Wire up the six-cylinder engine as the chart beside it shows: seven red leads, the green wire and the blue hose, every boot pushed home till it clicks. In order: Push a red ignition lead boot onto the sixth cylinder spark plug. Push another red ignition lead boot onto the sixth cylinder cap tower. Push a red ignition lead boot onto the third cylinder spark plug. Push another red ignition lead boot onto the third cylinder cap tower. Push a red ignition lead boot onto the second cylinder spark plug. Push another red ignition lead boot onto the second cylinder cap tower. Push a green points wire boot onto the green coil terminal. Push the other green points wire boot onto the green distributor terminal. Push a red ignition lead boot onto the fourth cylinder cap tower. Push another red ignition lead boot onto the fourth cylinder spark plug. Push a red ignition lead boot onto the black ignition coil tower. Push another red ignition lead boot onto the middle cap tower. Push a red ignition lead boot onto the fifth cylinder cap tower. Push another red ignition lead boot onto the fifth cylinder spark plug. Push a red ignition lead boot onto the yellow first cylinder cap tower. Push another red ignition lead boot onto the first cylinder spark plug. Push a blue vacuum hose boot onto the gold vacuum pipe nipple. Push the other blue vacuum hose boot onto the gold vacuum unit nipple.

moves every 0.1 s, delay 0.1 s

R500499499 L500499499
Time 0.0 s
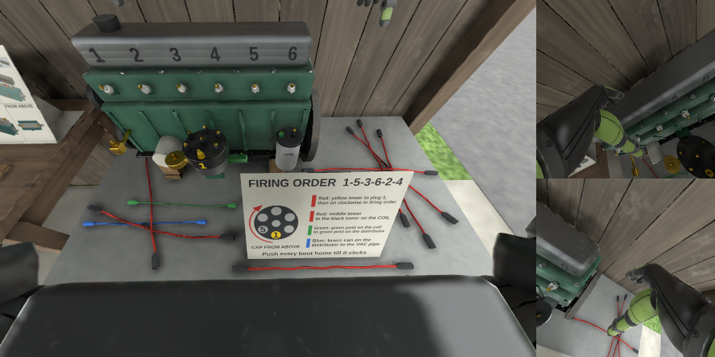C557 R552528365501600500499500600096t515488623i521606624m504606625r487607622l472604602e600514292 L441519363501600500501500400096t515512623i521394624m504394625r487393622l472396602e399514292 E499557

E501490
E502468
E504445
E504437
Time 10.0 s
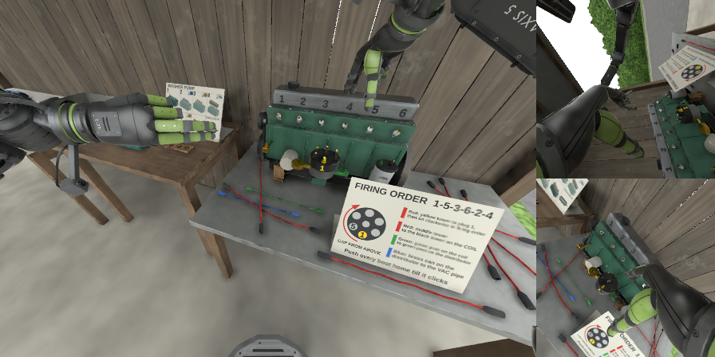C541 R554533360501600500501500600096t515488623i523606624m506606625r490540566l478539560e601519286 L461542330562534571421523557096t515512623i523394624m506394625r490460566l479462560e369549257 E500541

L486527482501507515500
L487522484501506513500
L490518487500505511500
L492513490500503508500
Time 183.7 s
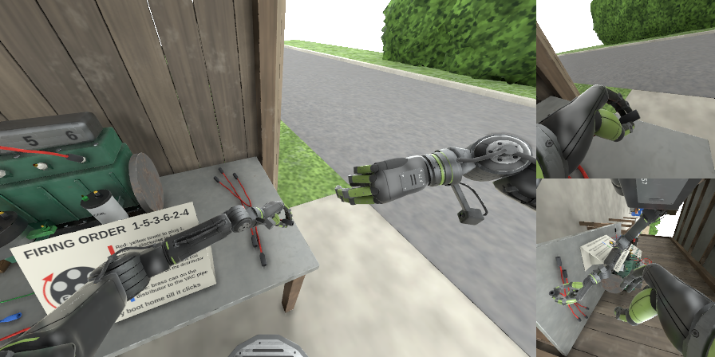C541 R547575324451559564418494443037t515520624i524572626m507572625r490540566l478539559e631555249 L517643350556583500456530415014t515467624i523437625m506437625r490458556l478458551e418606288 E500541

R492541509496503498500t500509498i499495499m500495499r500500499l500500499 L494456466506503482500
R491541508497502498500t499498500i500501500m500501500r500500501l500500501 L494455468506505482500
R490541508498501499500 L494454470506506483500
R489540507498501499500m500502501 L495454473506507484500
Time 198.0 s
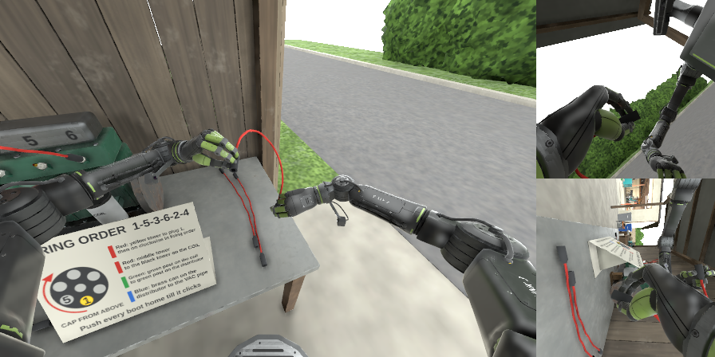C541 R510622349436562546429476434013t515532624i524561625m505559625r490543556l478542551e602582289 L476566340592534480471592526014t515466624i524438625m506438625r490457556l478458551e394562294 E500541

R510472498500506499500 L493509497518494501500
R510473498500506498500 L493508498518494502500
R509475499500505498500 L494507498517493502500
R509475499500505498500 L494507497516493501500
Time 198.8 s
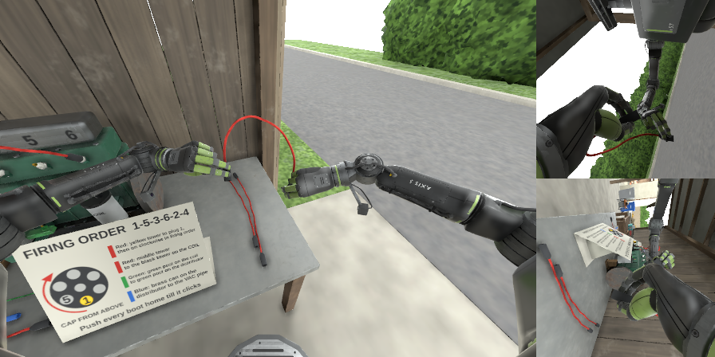C541 R519599349449565556417480448013t515532624i524561625m505559625r490543556l478542551e613566284 L471573341591538518460568561014t515466624i524438625m506438625r490457556l478458551e384561285 E500541

R506479500503505498500 L495500497517493501500
R506480500503505497500t501528488m500485493 L495499497517494501500
R505481499503504498500 L496498498517494501500
R504482499503504498500 L496497498517493501500
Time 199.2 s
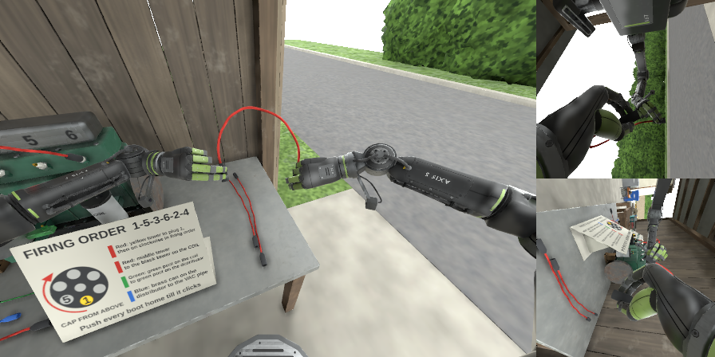C541 R522591350456565562413485454013t515532624i524561625m506560625r490543556l478542551e616560281 L468574341588532536452550572014t515466624i524438625m506438625r490457556l478458551e379561279 E500541

R504484500503504498500 L497495498517493501500
R503485500504504498500 L497494498517493501500
R502486500505504498500 L497493498517493501500e493496488
R502487500505504499500 L497491498517494501500
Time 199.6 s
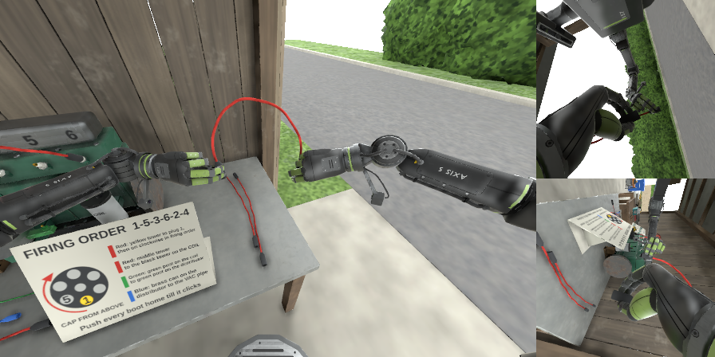C541 R524584351462563567410489459013t514533624i524560625m507560626r490543556l478542551e618555280 L467572341582522552443530577014t515466624i524438625m506438625r490457556l478458551e376561273 E500541

R502488500505504499500 L498490498517494501500
R501490500505504499500 L499490498517493501500t503473489i498513495m499515493
R499491500505503499500 L499488498517493501500
R499492500506503499500 L499486498517493501500
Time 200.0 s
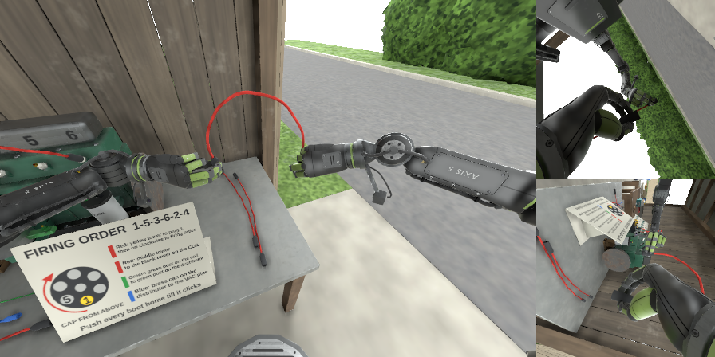C541 R524579351467559574407494464013t514533624i524560625m507560626r490543556l478542551e619551278 L465568341576508564435509576014t515466624i524438625m506438625r490457556l478458551e373560268 E500541

R498494500506503499500 L500486498517493501500
R498495500505503499500 L500485498517493501500
R498496500504501500500 L500484499517493501500
R497496500502500500500 L501484499517493501500
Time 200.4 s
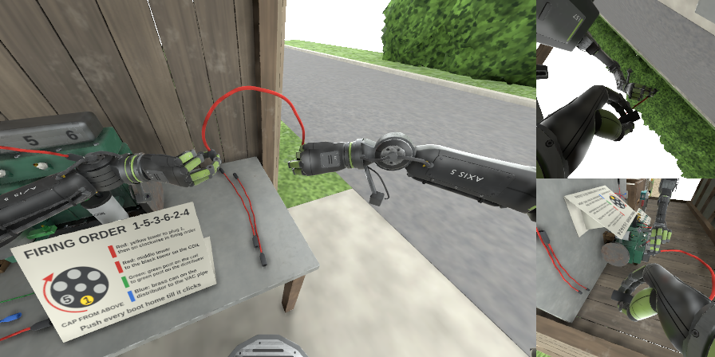C541 R524577352472553580405498467013t514533624i524560625m507560626r490543556l478542551e619548278 L465561341569491572428489568013t515466624i524438625m506438625r490457556l478458551e371560263 E500541

R497498501 L502485499518494501500
R497498501 L501486499517494501500
R498499500t503527489m499484492 L501488499516494501500
R498499500 L502491499515494501500
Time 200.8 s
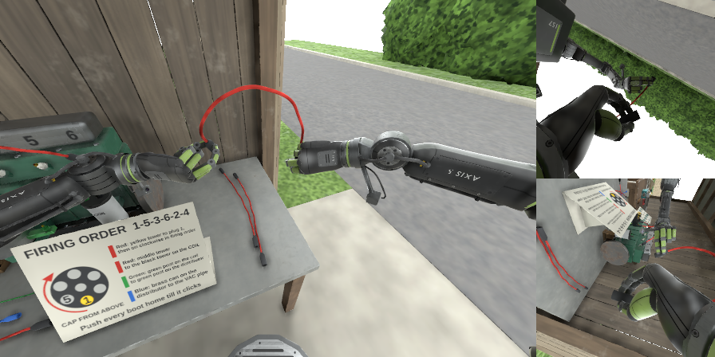C541 R522576353472552581405499467013t514533624i524560625m507560626r490543556l478542551e618548279 L465555342562473574422472556013t515466624i524439625m506438625r490457556l478458551e370561261 E500541

L501494499512495501500
L501497499508497500500
R500499499 L501498499504498500500t504472489
hold
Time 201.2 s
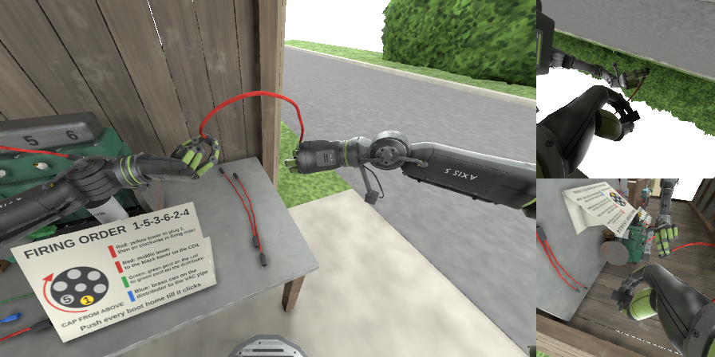C541 R522576353472552581405499467013t514532624i524560625m508560626r490543556l478542551e618548280 L465552342557461572419462544013t515466624i524439625m506438625r490457556l478458551e370562260 E500541

hold
hold
hold
Rt504528488 B500504501
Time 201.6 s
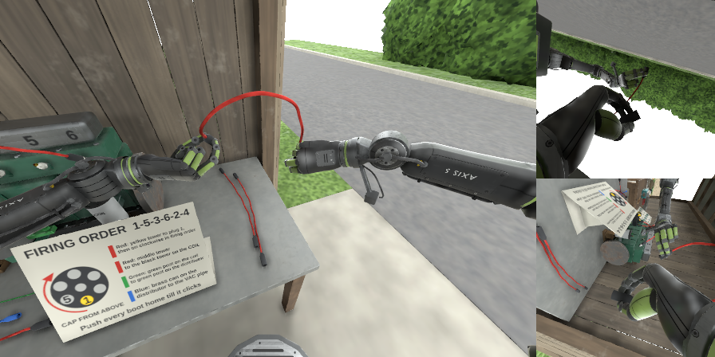C541 R522576353472552581405499467013t514532624i524560625m508560626r490543556l478542551e618548280 L465552342557460572418462543013t515466625i524438625m506438625r490457556l478458551e370563260 E500541

B499510504
B498516506
B497522508
B496529511
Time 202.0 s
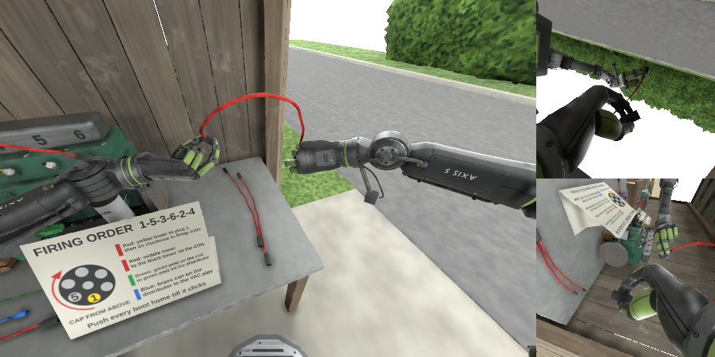C541 R521576353471552581405499467013t515532624i524560625m508560626r490543556l478542551e618548279 L465552341557460572418461543013t515466625i524438625m506438625r490457556l478458551e370563260 E500541

B496535513
B495541515
B495545516
B494549518
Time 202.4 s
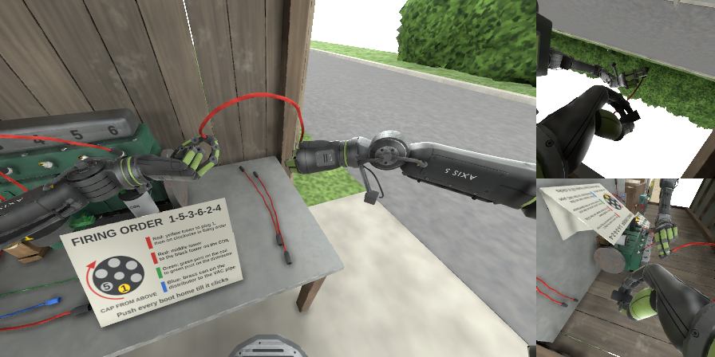C541 R521576353471552581406499467013t515532624i524560625m508560626r490543556l478542551e620548279 L465552341557460572418462543013t515466625i524438625m506438625r490457556l478458551e372563260 E500541

B493554520
B492557522
L498499498 B492560523
B492563523
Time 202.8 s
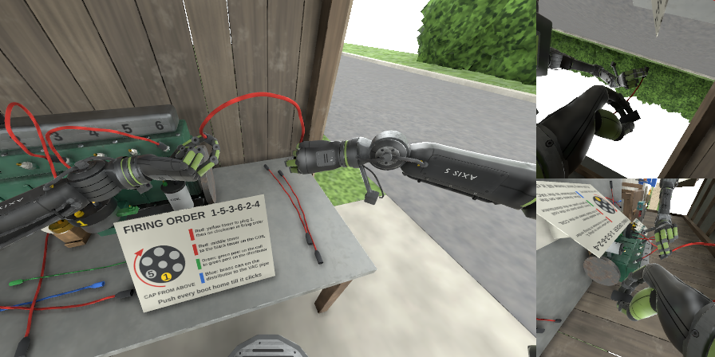C541 R521576353471552581405499467013t515532624i524560625m508560626r490543556l478542551e621548279 L465552341557460572418461543013t515466625i524438625m506438625r490457556l478458551e373563261 E500541

B492564524
B491566525
B491566525
B492565524
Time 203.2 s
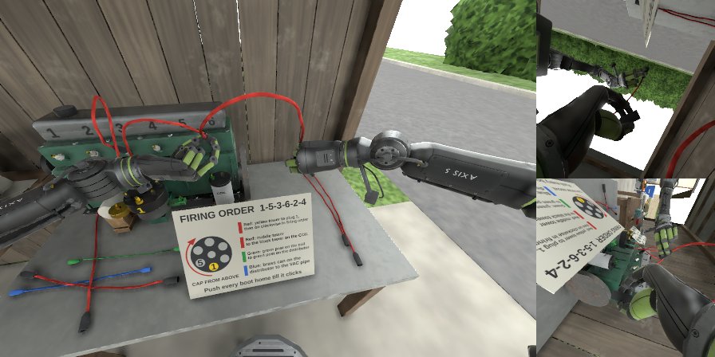C541 R522576353472552581405499467013t515532624i524560625m508560626r490543556l478542551e622548279 L465552341557460572418462543013t515466625i524438625m506438625r490457556l478458551e373563261 E500541

B492564524
B492564523
B492562523
B492558522
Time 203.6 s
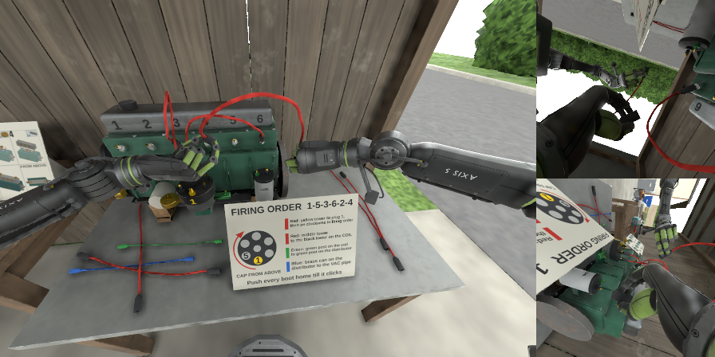C541 R522576353472552581405499467013t515532624i524560625m508560626r490543556l478542551e621548279 L465552341557460572418462543013t515466625i524438625m506438625r490457556l478458551e373563261 E500541

B493555521
Rt504528488m498483491 B493551519
B494546517
B495542515
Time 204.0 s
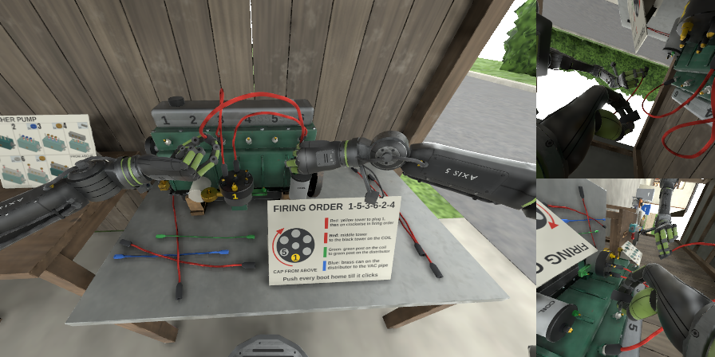C541 R522576353472552581405499467013t516532624i524560625m509560626r490543556l478542551e621548279 L465552342557460572418462543013t515466625i524438625m506438625r490457556l478458551e373563261 E500541

B496536513
B496531512
B497525510
B498519507
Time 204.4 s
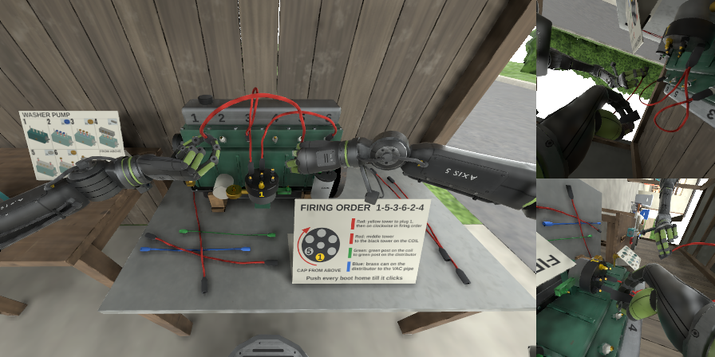C541 R522576353472552581405499467013t516532624i524560625m510560626r490543556l478542551e620548279 L465552342557460572418462543013t515466625i524438625m506438625r490457556l478458551e372563260 E500541

Lt505472488i497514495 B499513504
hold
hold
hold
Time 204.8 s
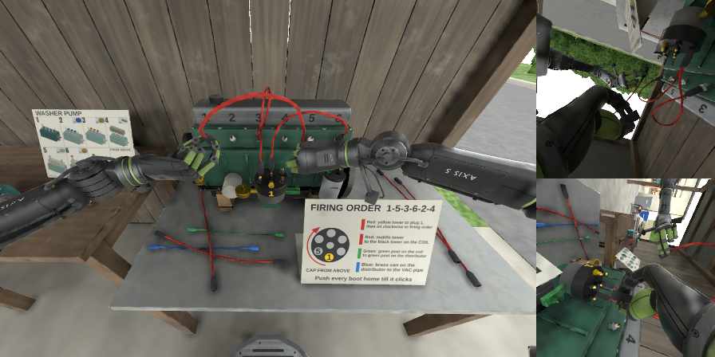C541 R522576354472552581405499467013t516532624i524560625m510560626r490543556l478542551e619548280 L465552342557460572418462543013t516467625i524438625m506438625r490457556l478458551e371563260 E500541

hold
hold
hold
hold
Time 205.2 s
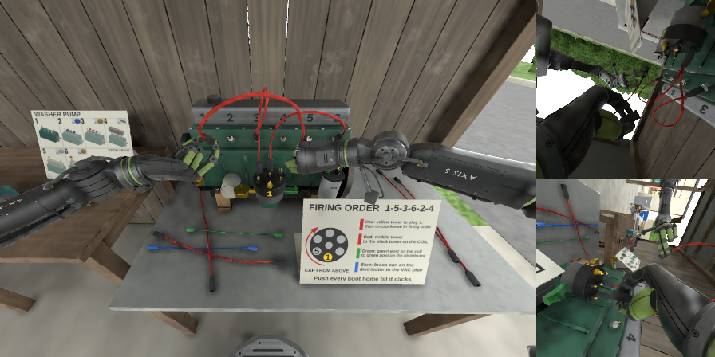C541 R522576353472552581405499467013t516532624i524560625m510560626r490543556l478542551e617548280 L465552342557460572418462543013t516466624i524438625m506438625r490457556l478458551e369563259 E500541

hold
hold
R498496501498500498500 L502498510496500501500t503473488
R494492504496499496500 L503498522491500502500
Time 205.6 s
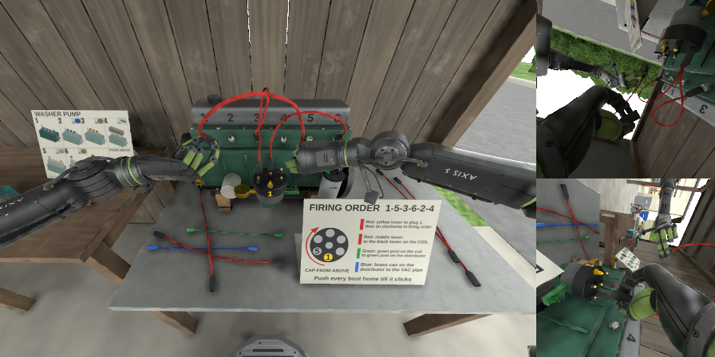C541 R522576354472552581405499467013t516532624i524560625m510560626r490543556l478542551e618548280 L465552342557461572418462543013t516466624i524438625m506438625r490457556l478458551e370563260 E500541

R490490510496498494500 L504500536489499503500
R488492514496498493500t503528488i498488496m496482491 L503504545490499504500
R488496518497498494500 L502509548493499504500
R488501521499498496500 L500514547496498503500
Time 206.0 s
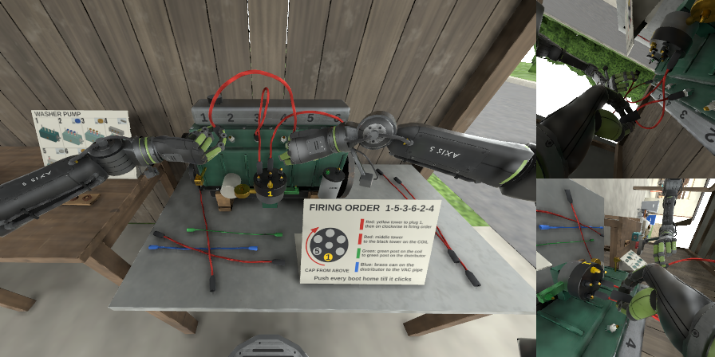C541 R517573359475559576407506465013t517532624i525560625m510559626r490543556l478542551e612544286 L466554359558475578420465548013t516467624i524438625m506438625r490457556l478458551e374560271 E500541

R489508523501498497500 L498521541501498503500
R491513523503497498500 L496525535506498503500
R494513519505498499500 L497524527509498502500
R497511513506499501500 L499520520510498501500
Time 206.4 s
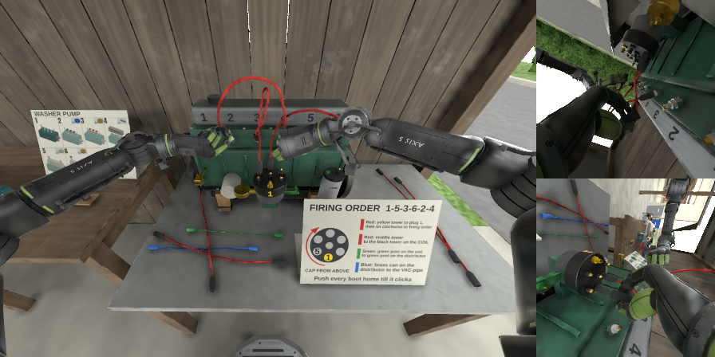C541 R513578369475559576408510462013t517532624i525560625m511559626r490543556l478542551e603546294 L465563377557474578420460545013t516467624i524438625m506438625r490457556l478458551e383564283 E500541

R499507506505499501500 L501513514509499500500
R501502502503499501500 L502507509506499500500t502473489
L502503504503499500500
R501499499501500500500
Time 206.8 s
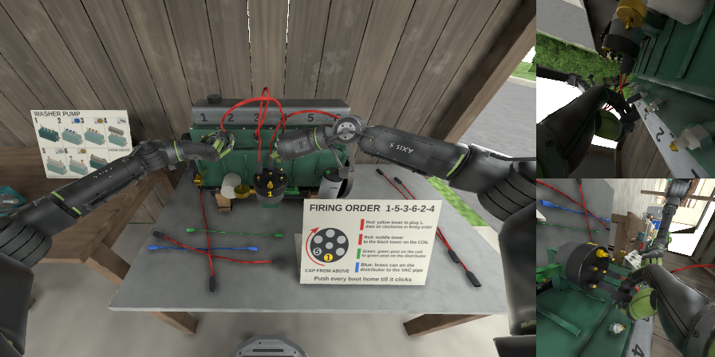C541 R512580372473554579409511461013t517532624i525560625m511559626r490543556l478542551e602549295 L465569382556466575420455539013t516467624i524438625m506438625r490457556l478458551e388571287 E500541

hold
Rt503529488i497489496m494482490
hold
Rm499485492
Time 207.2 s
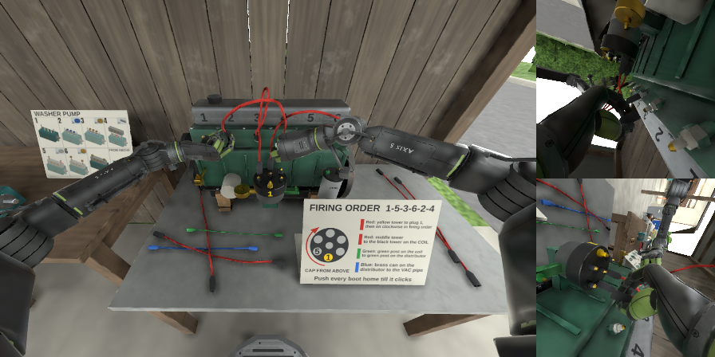C541 R512580372473554580409512461012t517532624i524561625m502557625r490543556l478542551e602549295 L465569383556465575420455539013t516467624i524438625m506438625r490457556l478458551e388571287 E500541

Ri497486495m505494497 L501498499
L501497499
Rt499529488i497484494m500486494
hold
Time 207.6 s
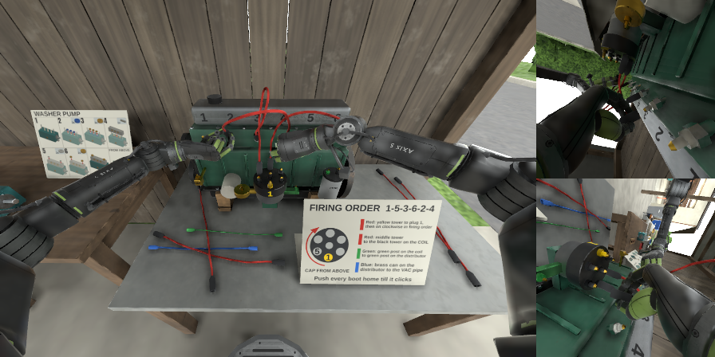C541 R512580372473554580409512461011t519534624i524562626m505558625r490543556l478542551e602549295 L465569383556466575420455539013t516467624i524438625m506438625r490457556l478458551e388571287 E500541

hold
hold
hold
L501500500
L501501501500501499500
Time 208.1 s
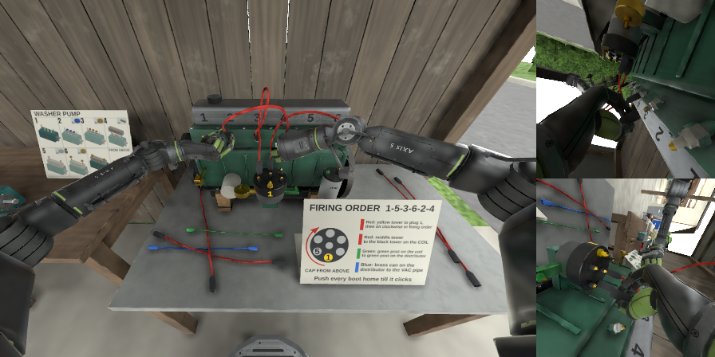C541 R512580372473554580409512461011t519533624i525562626m505557626r490543556l478542551e602549295 L465569383556466575420455539013t516467624i524438625m506438625r490457556l478458551e388571287 E500541

L501502502500501498500
L501503503500501498500
L502502503500501498500
L501501502
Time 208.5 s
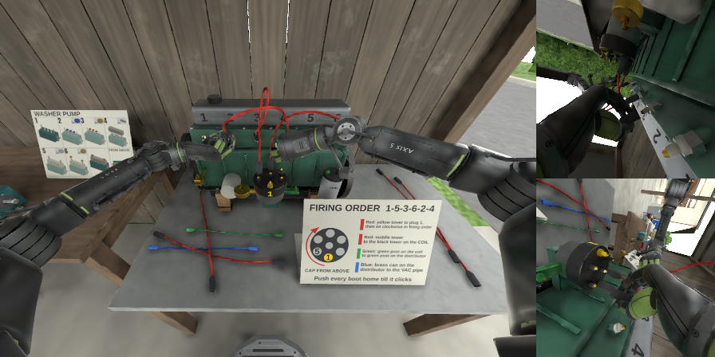C541 R512580372473554580409512461011t519533624i525562626m505557626r490543556l478542551e602549295 L466570384556464575419456540013t516467624i524438625m506438625r490457556l478458551e390573288 E500541

L501502501
L500502502e503498504
L500502502
L501499499500500500500
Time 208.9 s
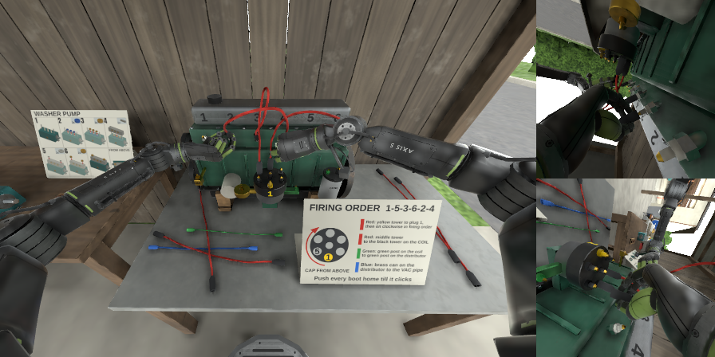C541 R512580372473554580409512461011t519533624i525562626m505557626r490543556l478542551e602549296 L466571385556464574419457540013t515467624i524438625m506438625r490457556l478458551e391573289 E500541

L500498499
hold
hold
L500499499
